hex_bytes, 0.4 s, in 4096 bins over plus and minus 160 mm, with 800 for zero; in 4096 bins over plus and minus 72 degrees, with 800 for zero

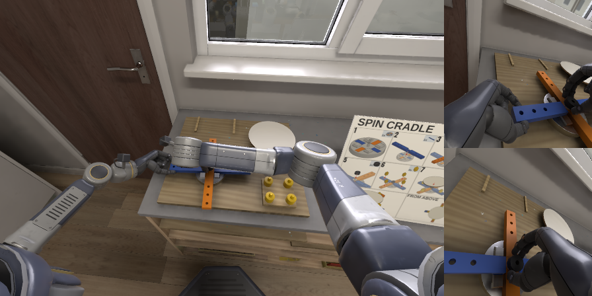R -45 533 371, 0 100 0, 46 0 89, 28, tips 14 24 125, 24 67 125, 6 68 125, -10 42 56, -22 42 51. L -183 555 374, 80 60 -2, -3 0 -100, 13, tips 16 -27 124, 16 -66 125, 6 -45 63, -10 -43 56, -22 -42 51. Base. Head 0 50. Camera 604, 0 76 65, 100 0 0

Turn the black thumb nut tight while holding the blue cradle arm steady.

7F67FD8048067FA2ECA0D8057E38008068288008008217FA8017F280E80080080080B802808800800800FFF800800800800800800800800800800800800800800800800800800800800
